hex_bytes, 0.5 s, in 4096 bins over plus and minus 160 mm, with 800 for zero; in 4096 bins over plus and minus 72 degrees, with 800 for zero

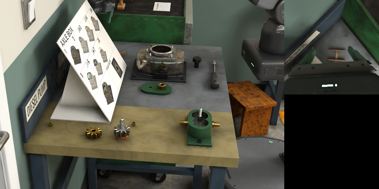R -170 627 1732, -21 96 18, 67 0 74, 110. Base. Camera 1608, 1 48 88, 100 -2 0

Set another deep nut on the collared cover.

8E06AA9DC9389C2574000800800800
